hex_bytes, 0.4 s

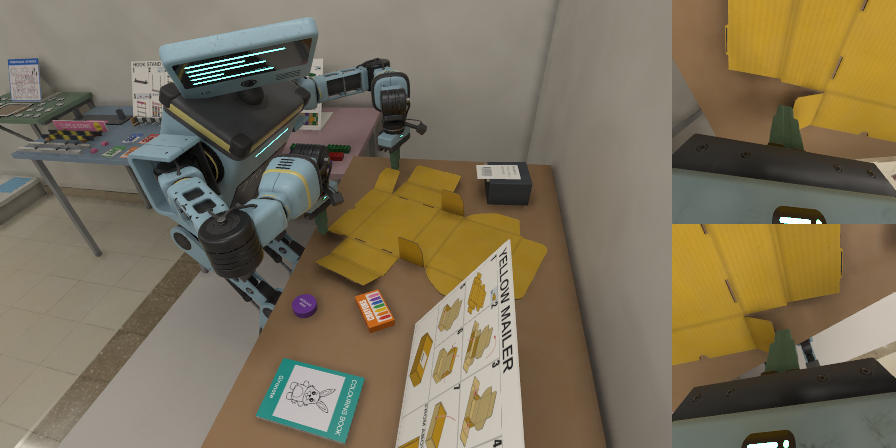R -112 654 819, 0 100 -1, -61 -1 -79, 0. L 112 654 1106, 0 100 1, -61 1 -79, 0. Base. Camera 720, -7 62 78, 99 12 0

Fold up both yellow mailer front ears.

802837720800800800FED80374D743800800800FF1800800800
